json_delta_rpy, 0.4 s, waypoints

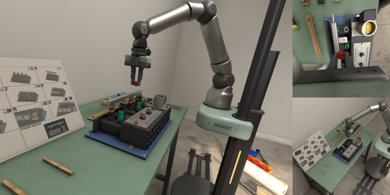R 429 363 201, 0 -1 -100, -100 0 0, 22. Base. Camera 136 960 311, 35 -90 -26, -91 -39 12

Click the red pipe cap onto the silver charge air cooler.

{"arm": {"position": {"x": -56.1, "y": 124.2, "z": -8.4}, "rotation": {"roll": 0.2, "pitch": -0.1, "yaw": 0.0}, "grip": 0.00}}
